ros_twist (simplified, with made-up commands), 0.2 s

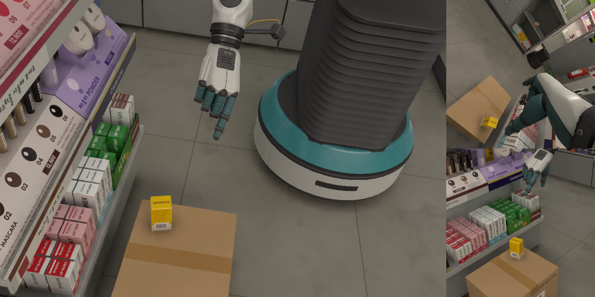R 583 -409 591, 12 -18 -98, 98 18 9, 72, tips 15 -12 123, 15 106 124, 6 44 74, -10 40 67, -21 39 60. Camera 1239 -376 1146, -72 -1 -70, -11 99 10

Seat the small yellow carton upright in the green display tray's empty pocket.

twist: {linear: {x: -0.036, y: -0.141, z: -0.076}, angular: {x: -0.17, y: -0.08, z: 0.20}}
gripper: {position: 0.072}
thumb: {thumb_x: 0.000, thumb_y: 0.000, thumb_z: 0.000}
index: {index_x: 0.000, index_y: 0.000, index_z: 0.000}
middle: {middle_x: 0.000, middle_y: 0.000, middle_z: 0.000}
ring: {ring_x: 0.000, ring_y: 0.000, ring_z: 0.000}
little: {little_x: 0.000, little_y: 0.000, little_z: 0.000}
